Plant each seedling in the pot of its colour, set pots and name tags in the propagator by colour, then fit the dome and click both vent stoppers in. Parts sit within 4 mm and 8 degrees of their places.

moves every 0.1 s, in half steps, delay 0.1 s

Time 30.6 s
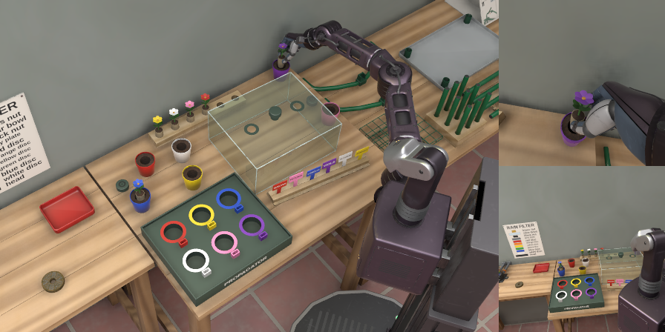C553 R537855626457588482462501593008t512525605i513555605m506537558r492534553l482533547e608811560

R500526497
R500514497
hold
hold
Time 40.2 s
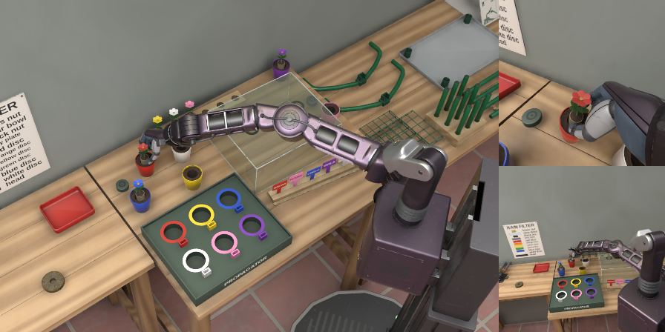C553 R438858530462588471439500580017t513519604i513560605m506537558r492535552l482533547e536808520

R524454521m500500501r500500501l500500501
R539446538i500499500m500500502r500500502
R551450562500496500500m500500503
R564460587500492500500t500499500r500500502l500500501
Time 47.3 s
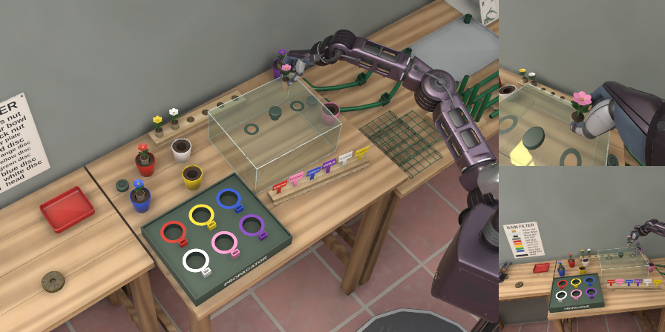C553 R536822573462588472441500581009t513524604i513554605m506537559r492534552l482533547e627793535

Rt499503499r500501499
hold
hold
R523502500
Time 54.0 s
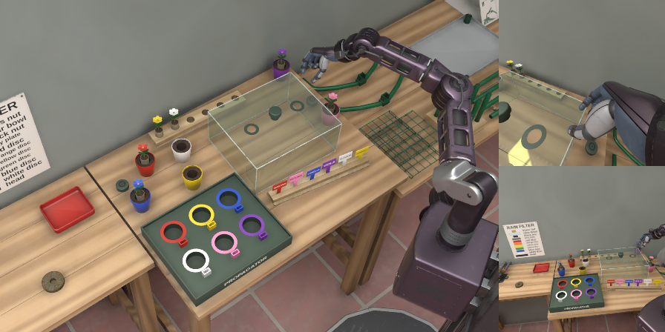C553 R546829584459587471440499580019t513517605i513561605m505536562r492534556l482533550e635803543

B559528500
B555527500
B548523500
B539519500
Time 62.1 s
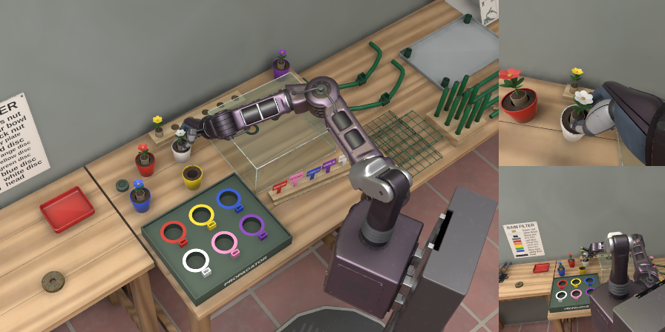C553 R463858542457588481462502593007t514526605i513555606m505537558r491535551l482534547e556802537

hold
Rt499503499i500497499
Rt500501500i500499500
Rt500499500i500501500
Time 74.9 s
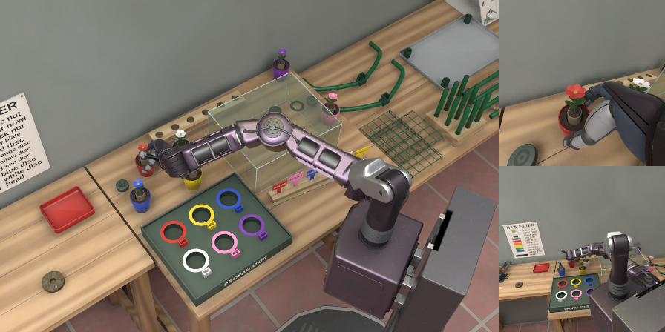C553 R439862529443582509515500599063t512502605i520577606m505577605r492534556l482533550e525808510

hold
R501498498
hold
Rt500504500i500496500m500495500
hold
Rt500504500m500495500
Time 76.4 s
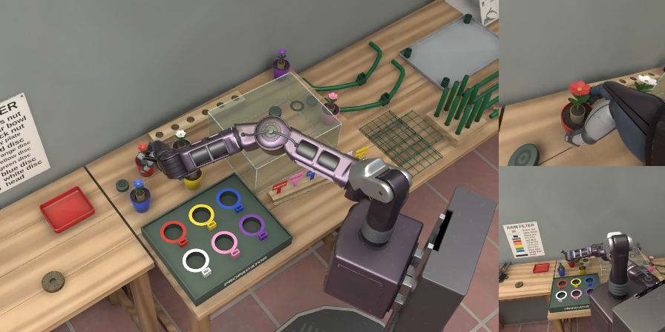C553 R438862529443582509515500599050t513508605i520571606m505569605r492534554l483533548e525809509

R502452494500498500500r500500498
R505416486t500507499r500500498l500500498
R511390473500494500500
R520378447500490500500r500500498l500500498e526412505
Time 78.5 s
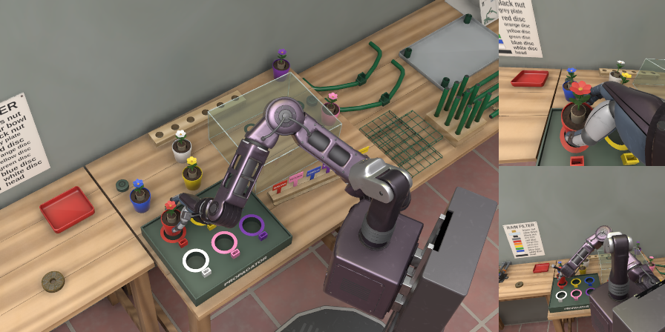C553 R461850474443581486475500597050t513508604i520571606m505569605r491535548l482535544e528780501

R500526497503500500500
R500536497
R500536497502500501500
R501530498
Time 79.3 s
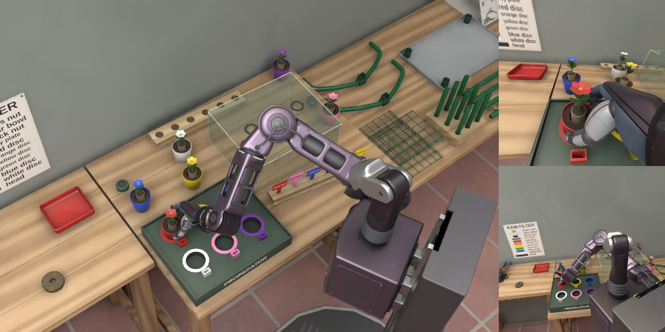C553 R461859474443581487475499597050t513508604i520571606m505569605r491535548l482535544e525786500

Rt499507500i501497499
hold
hold
Rt500506500i500498500m500497500
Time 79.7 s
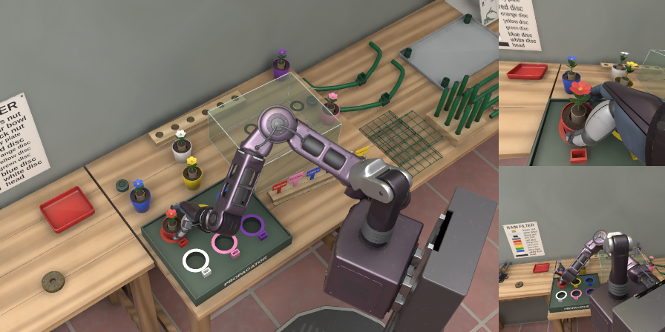C553 R461859474443581487475499597049t512507604i521570605m505569605r491535548l482535544e525786500

Rt500502500i500499500m500499500
Rt500499500i500501500m500501500
Rt500497500i500503500m500503500
Rt500495500i500505500m500505500
Rt500494500i499507500m500507500r500500502l500500502
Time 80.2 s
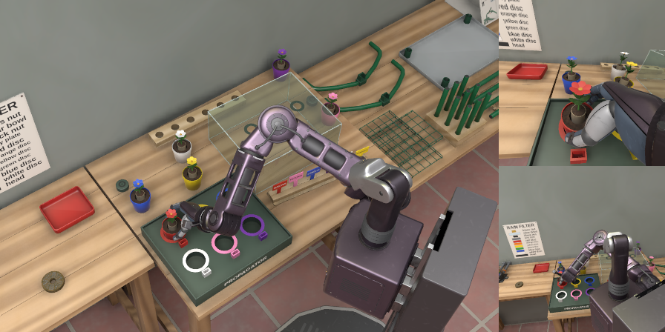C553 R461859474443581487475499597054t512506604i521572605m505571605r491535548l482535544e525786500

Rt501496500i499504500l500499503
Rr500499505
R504496498t501500500m500501500l501498503
R513482500r500499504l501499503
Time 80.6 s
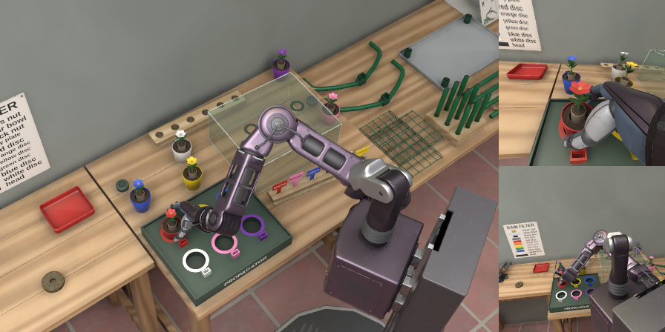C553 R461859474443581487475499597064t513501604i520577605m505577605r491534552l482534546e525786500

R523466503r500500502
R532452504r500500502
R536446505l500500501e533450510
R542450495l500500501e531442496
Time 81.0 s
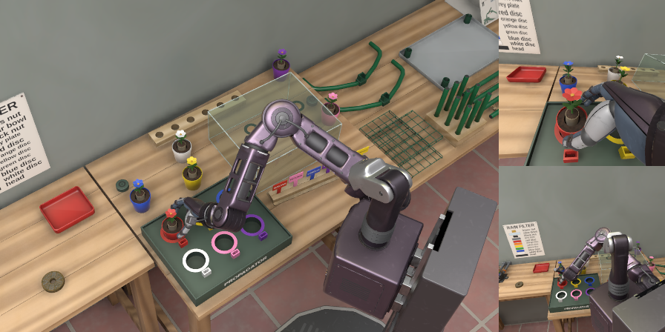C553 R466853475443581487475499597063t513501604i520577605m505577605r491534555l482533549e529780502

R548460487e527440481
R550474478e522452479
R544484479e516462477
R528492486e509478485
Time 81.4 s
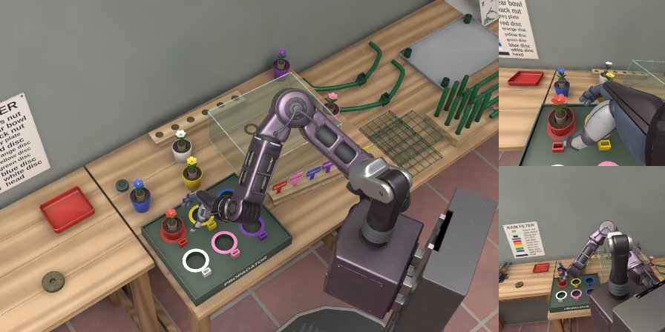C553 R475846472443581487475499597063t513501604i520577605m505577605r491534556l482533550e534770499

hold
hold
hold
hold
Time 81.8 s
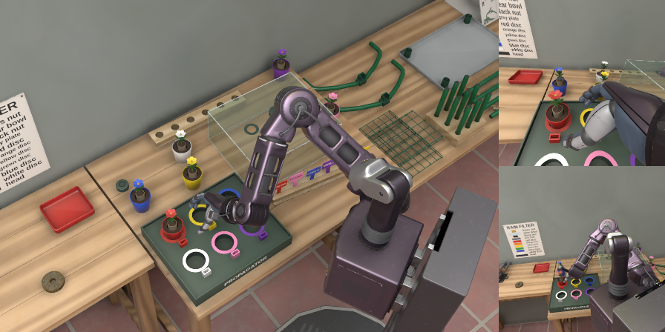C553 R477845472443581487475499597063t513501604i520577605m505577605r491534556l482533550e534769498

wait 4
B498496500
B493485502
R503500500 B487473503
B484467504
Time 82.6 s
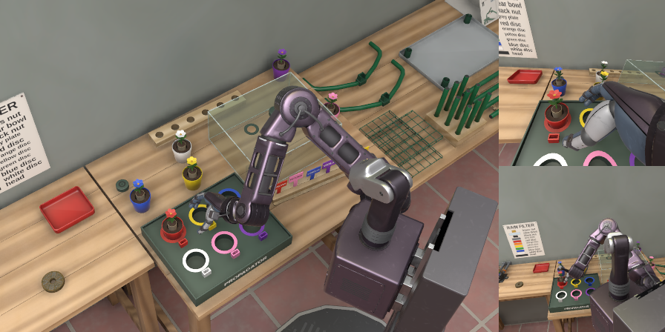C553 R479846473443581487475498597063t513501604i520577605m505577605r491534556l482533550e539769501

B486472502
hold
hold
hold
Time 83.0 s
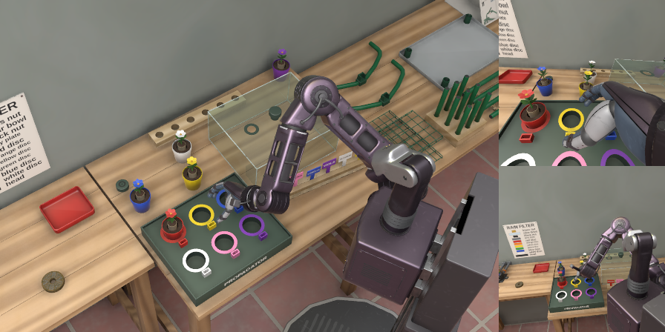C553 R489845480443581486474499597063t513501604i520577605m505577605r491534556l482533550e545769506

hold
hold
hold
hold
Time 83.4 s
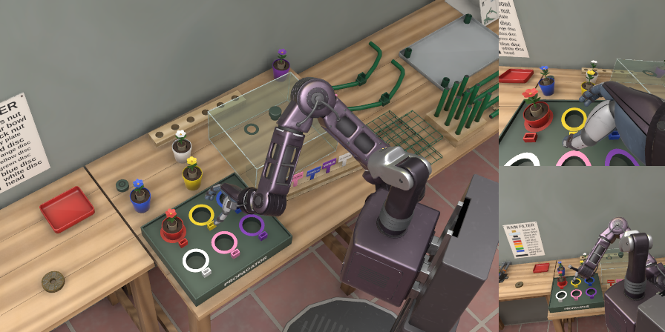C553 R488845479443581486474499597063t513501604i520577605m505577605r491534556l482533550e545769506

hold
R496488515
R492476539
R483468578
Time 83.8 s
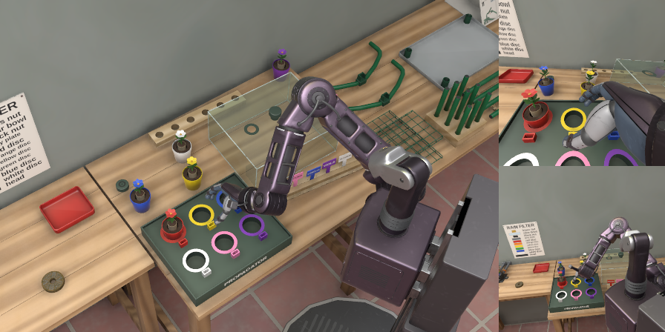C553 R487844480443581486474499597063t513501604i520577605m505577605r491534556l482533550e547768508

R476470610498500499500
R470478634
R468488642e559548601
R473508626501502498500e545568593
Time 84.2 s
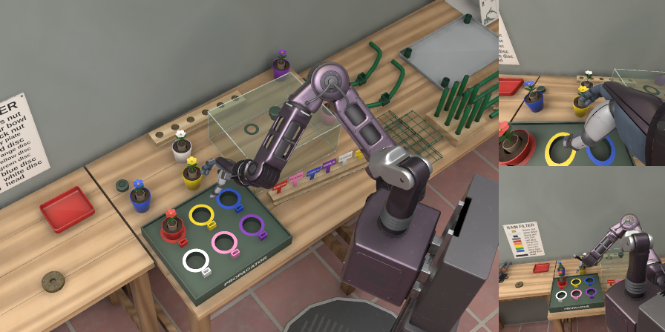C553 R482839502444581485474500597063t513501604i520577605m505577605r491534556l482533550e558771524

R478528604e529584580
R486542560
R493544525
R499530502
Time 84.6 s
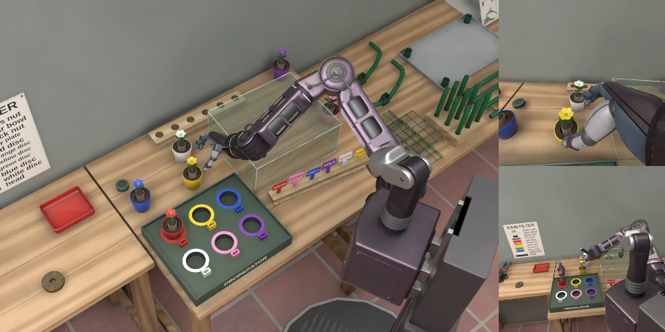C553 R478845520445582486475500597063t513501604i520577605m505577605r491534556l482533550e561783535

hold
R502502497
hold
hold
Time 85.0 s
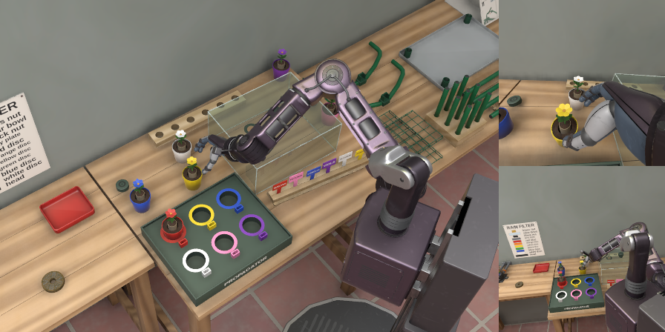C553 R478848520444582486475499597063t513501604i520577605m505577605r491534556l482533550e560785535

R495516496
R491536495498500499500
R482554494
R476560492
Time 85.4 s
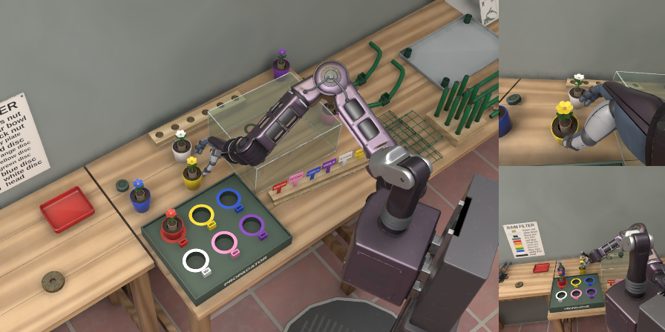C553 R477852520445582486475500597063t513501604i520577605m505577605r491534556l482533550e558788535

R473554489
R476540492
R486522495
R495508496
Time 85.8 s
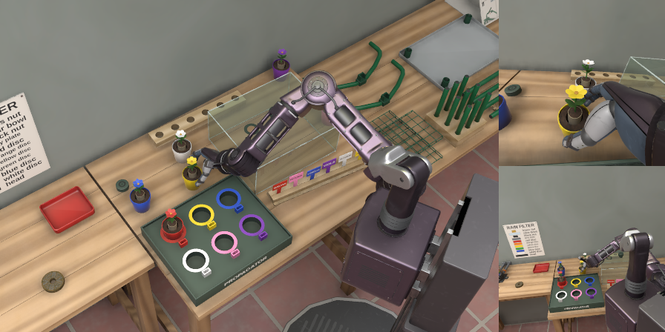C553 R472862518445582485475500597063t513501604i520577605m505577605r491534556l482533550e552794533

hold
hold
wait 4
Rt500506500i500493500m500495500
hold
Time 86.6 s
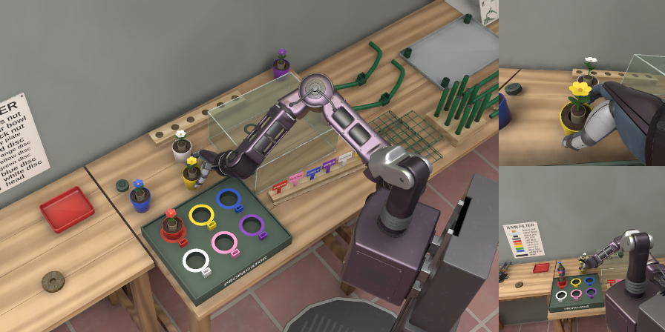C553 R472862518445582485475500597063t513501604i520577605m505577605r491534556l482533550e552794533

Rt500506500i500494500m500495500
Rt500505500i500494500m500495500
Rt500501500i500499500m500495500
Rm500495500
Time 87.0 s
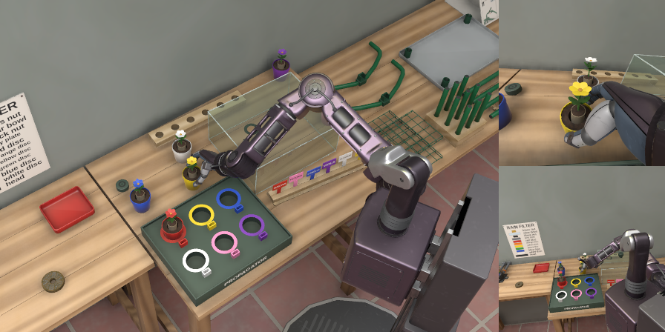C553 R472862518445582485475500597051t513506604i520571605m505571605r491534556l482533550e552794533

Rm500495500
Rt500506500i500497500m500499499
R500498497t500511500i500495500m500498499r500500497l500500498
Rl501500498
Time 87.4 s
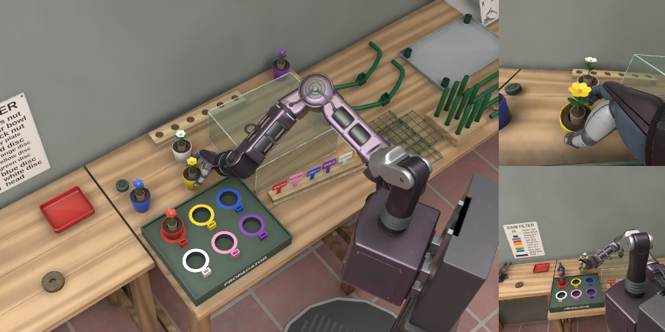C553 R472862518445582485475500597050t513507604i520570605m505569605r491534555l482533550e552794533

R500486497m500496500
R502468497t501508500r500500498l501501498
R504442485i499495500r500500498
R507424468500504500500r500500498l500500498
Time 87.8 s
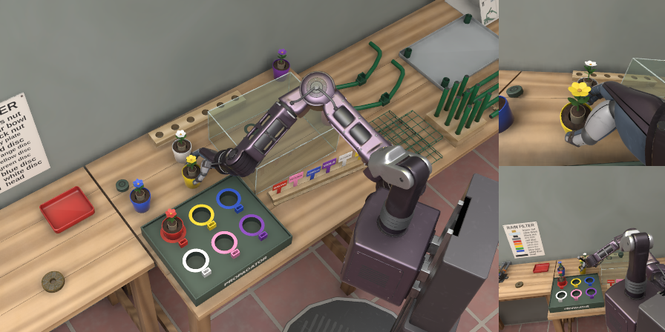C553 R472857518445582485475501597050t512507605i520570605m505569606r491534552l482533547e553791533

R513426437502508501500
R522450403500512500500m500496499r500500498l500500498e470450447
R526476381500512500500e452442418
R528496375500514500500e445442397
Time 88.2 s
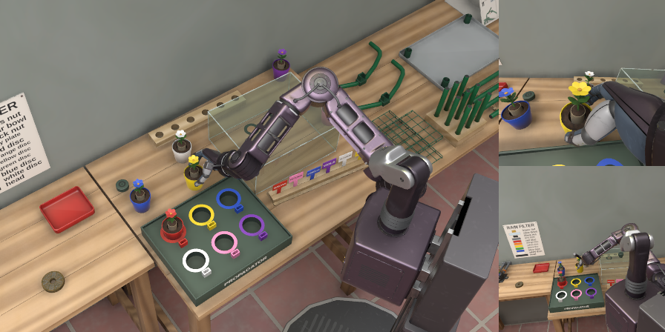C553 R476847502444582489482501598049t513507605i520570605m505569605r492534550l482533545e549782524

R525508396501512498500e451454399
R518522431501508498500r500501499l500501499e463478423
R510520465
R505514486500502500500
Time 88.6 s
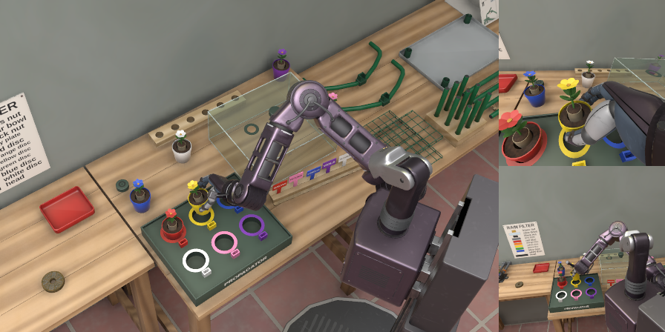C553 R479850487443582493487500599049t513508605i520570605m505568605r492535549l482534544e541776509

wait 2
R500498497
hold
R501502498499500507500
R503506500501500516500
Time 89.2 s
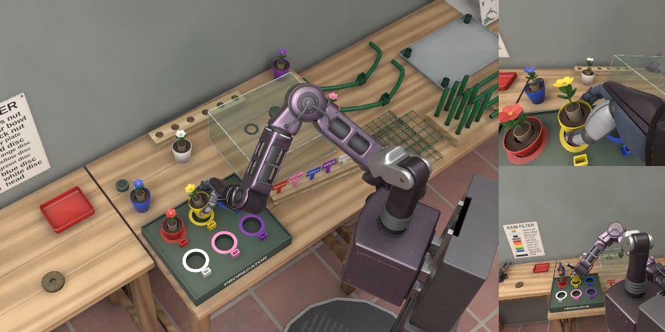C553 R479851487442581493488500599049t513508605i520570605m505568605r492535549l482534544e541776508

R503510500500500523500
R504514498502500524500e489508489
R504528498501500518500e483508477
R501540498e480516477
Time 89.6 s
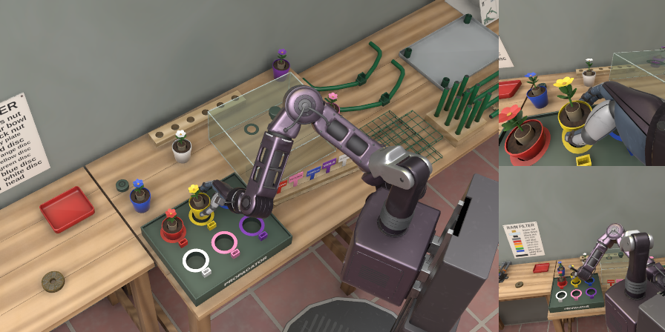C553 R480853487431572493488498599049t513508605i520570605m505568605r492535549l482534544e539778507

R501542498500500503500e481526488
R501534498e485524493
R501518498
R501506498
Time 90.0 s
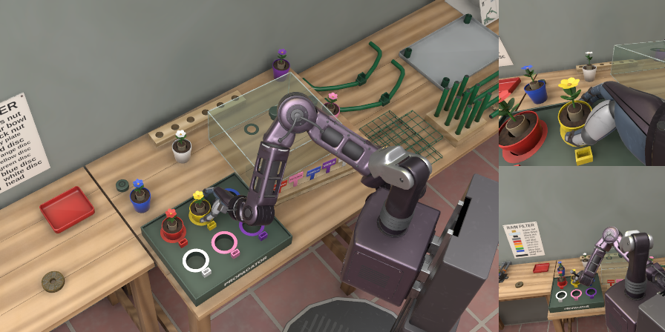C553 R480860487430572493488498599049t513508605i520570605m505568605r492535549l482534544e536782505

hold
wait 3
R500500500
hold
hold
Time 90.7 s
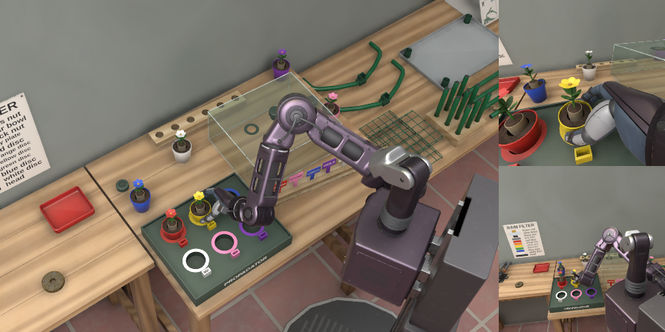C553 R480860487430572493488498599049t513508605i520570605m505568605r492535549l482534544e536782505

hold
Rt500504500i500498500m500499500
Rt499500500i500500501m500500501
Rt500498500i500502500m500502500
Rt500496500i500504500m500504500
Rt500494500i500507499m500508499r500500502l500500501
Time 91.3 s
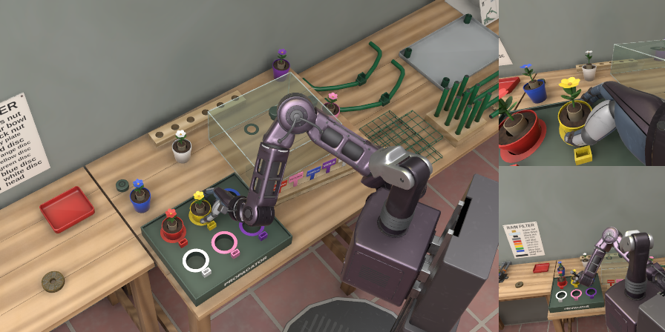C553 R480860488430572493488498599052t513506605i520571606m505569606r492535549l482534544e536782505

R500500497m500507500r500500503
Rt500498500r500500503l501499505
Ri500501500r500500503
R508492499l500500503
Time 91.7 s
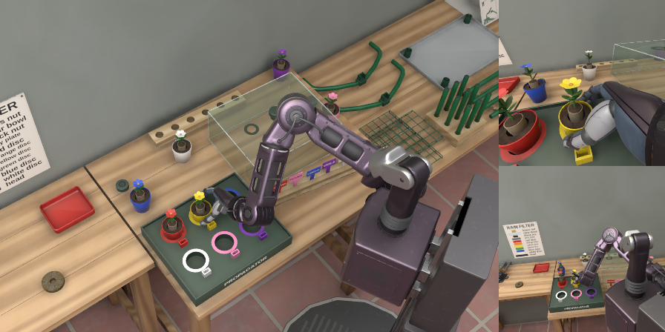C553 R480860487430572493488497599063t513501605i520577605m505577605r492535552l482534547e536783505

R523476500r500500502l500500501
R536454503r500500502l500500501
R542434502l500499502
R532412507500502500500l500500501
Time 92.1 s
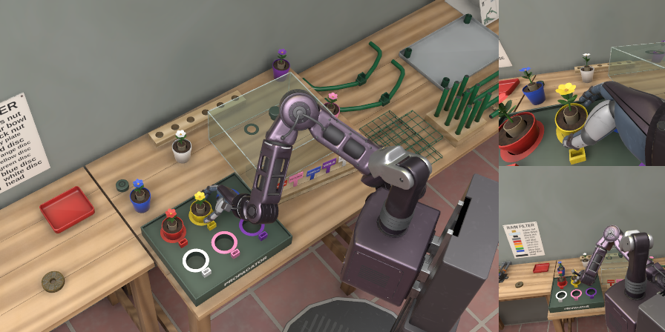C553 R484855488430572493488498599063t513501605i520577605m505577605r492535554l482533549e540776507

R513392515501504498500r500499501l500499501e567422514
R492394537500508497500e571432519
R475414564499514494500
R465450594497522490500
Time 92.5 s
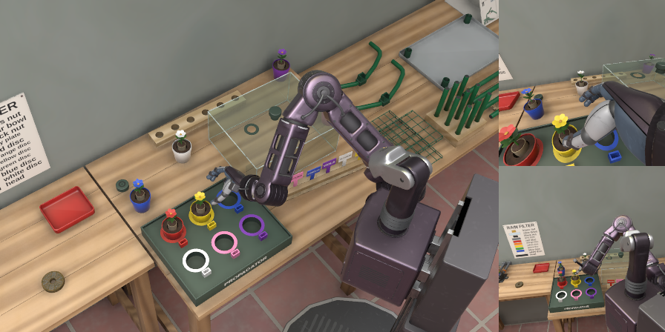C553 R486836493431572496492498600063t513501605i520577605m505577605r492534555l482532550e553764511

R457488618497526488500
R454520629497528488500
R454544631499528489500
R456554625499528489500
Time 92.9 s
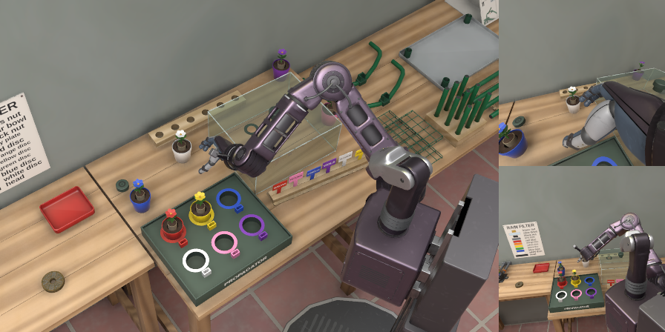C553 R478835516437578505508500600063t513501605i520577605m505577605r492534555l482532550e553770519

R458556617499528492500
R466550593501522493500
R477544563501516496500e475554513
R489532534e485542513
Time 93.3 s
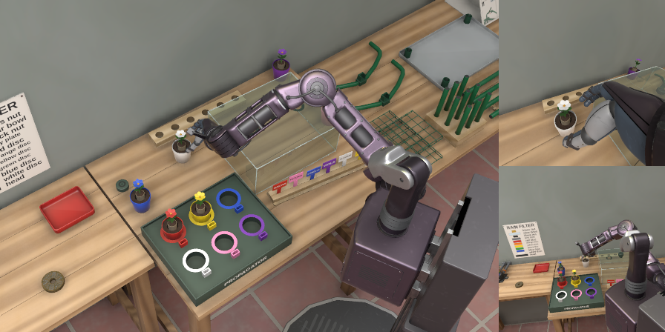C553 R470845537444581514524500597063t513501605i520577605m505577605r492534555l482532550e547781522

R496516512500504500500
R499504502
hold
hold
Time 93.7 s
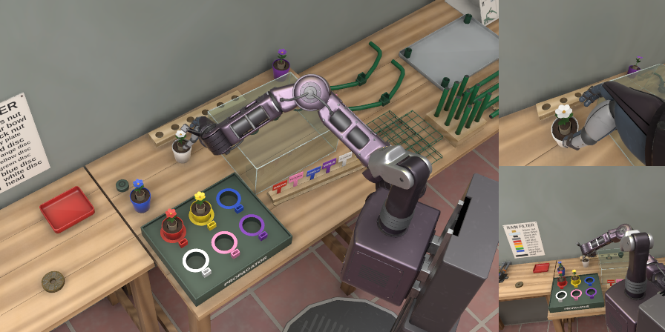C553 R469848540445582515527500596063t513501605i520577605m505577605r492534555l482532550e547784523

hold
R498516496
R494536498
R484554501
R478558503503498500500e478558503
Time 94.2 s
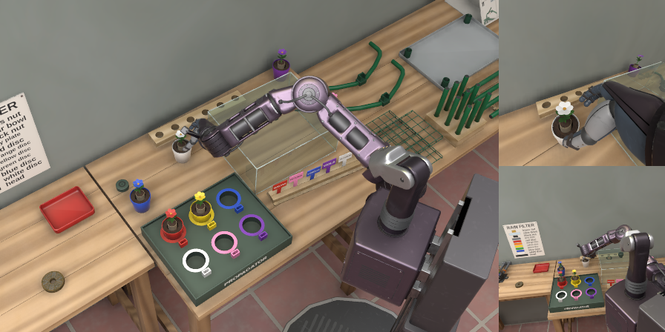C553 R468852540445582515527500596063t513501605i520577605m505577605r492534555l482532550e544788523

R475552503e479558501
R479540504
R486520502
hold
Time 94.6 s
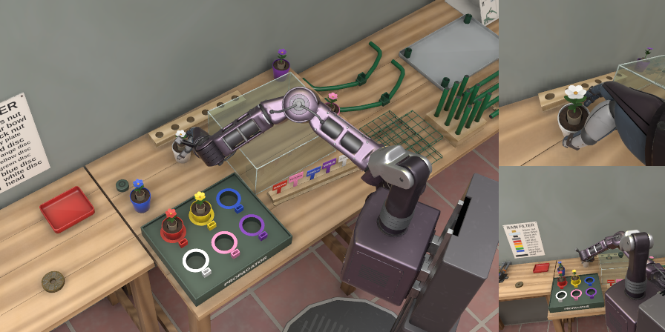C553 R464862541445582516526499597063t513501605i520577605m505577605r492534555l482532550e541797522

hold
hold
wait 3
R501496496
hold
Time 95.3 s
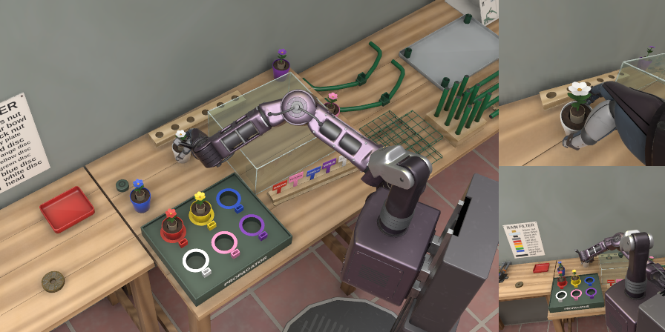C553 R464862541445582516526499597063t513501605i520577605m505577605r492534555l482532550e541797522

hold
hold
R501500498t500504500i500494500m500495500
hold
Rt500504500i500494500m500495500
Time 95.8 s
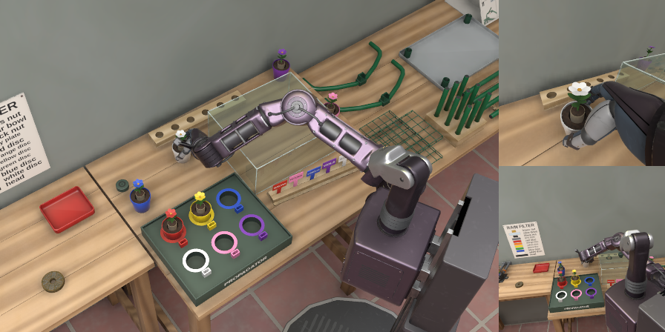C553 R464862541445582516526499597057t513504605i520573605m505573605r492534555l482532550e541797522

Rt500504500i500494500m500495500
Rt500504500i500495500m500495500
Rt500499500i500499500m500495500
Rm500495500
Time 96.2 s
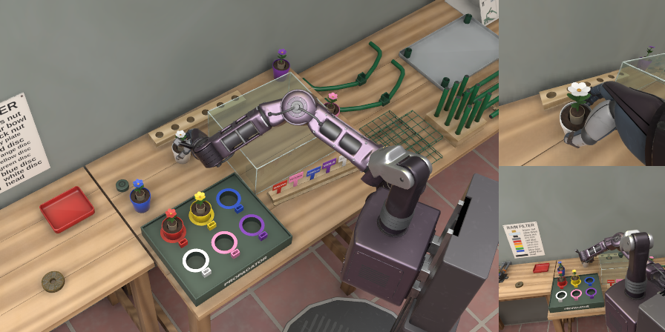C553 R464862541445582516526499597051t513505605i520570605m505569606r492534555l482532550e541797522

Rt500504500i500498500m500499499
Rt500510500i500496500m500498499r500500498l501501498
Rt500511500i500496500
R501494498t500509500i500496500r500500497
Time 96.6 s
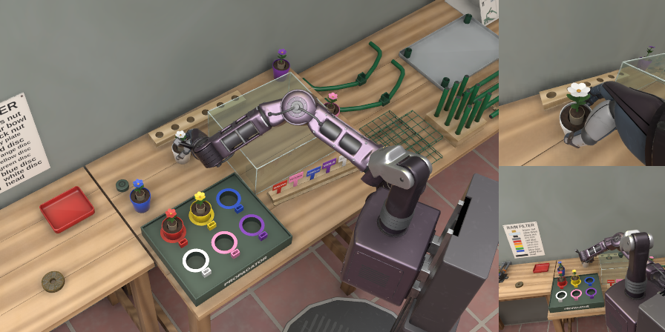C553 R464862541445582516526499597050t512506605i520570605m505568605r492534554l482533549e541797522

R500474497i500495500m500496500l500500498
R502448494t501507500r500500498l500500498
R503412482500494500500r500500498
R507386468500486500500
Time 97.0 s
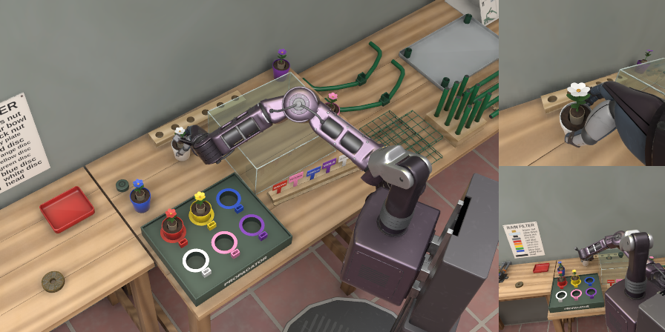C553 R464854540444582515525499597050t512506605i520569605m506568606r492534552l482533547e543792523

R509378439500472500500r500500498l500500498
R514386413500458500500
R518410385500444500500
R520434369500436500500
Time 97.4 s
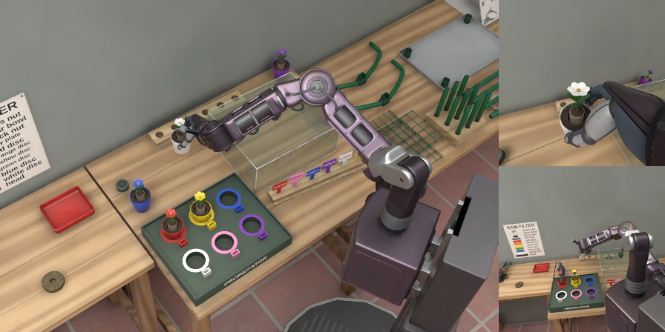C553 R466832525442582501501499600050t513506605i520569605m506568606r492534550l482533545e551777524

R522460357500432500500t501508500r500501499l500501499e534460498
R521476352500428500500e524470496
R521486349500428500500
R521492349500428500500
